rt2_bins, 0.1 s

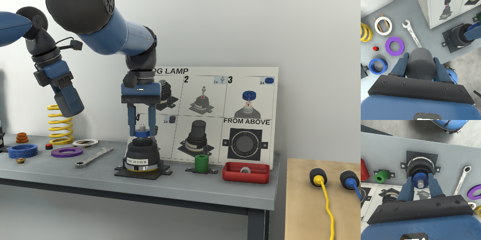R 527 3 868, 0 0 -100, -59 81 0, 38. L 450 187 929, 42 -3 -91, -27 -96 -9, 59. Camera -117 -590 1045, 79 58 -17, 59 -81 0

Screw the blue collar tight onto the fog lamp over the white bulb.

0 128 128 128 127 127 89 177 128 128 128 128 128 128 121
